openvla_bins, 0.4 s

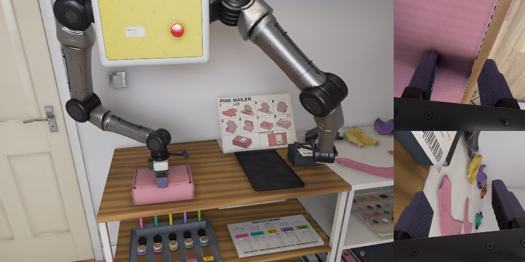R 539 80 1220, 36 -2 93, 4 -100 -4, 76. L -136 193 1105, 2 91 41, 14 40 -91, 54. Base. Camera 677, -3 -93 -37

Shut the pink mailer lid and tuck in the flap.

128 128 128 128 128 128 205 128 133 131 122 129 127 145 128 128 128
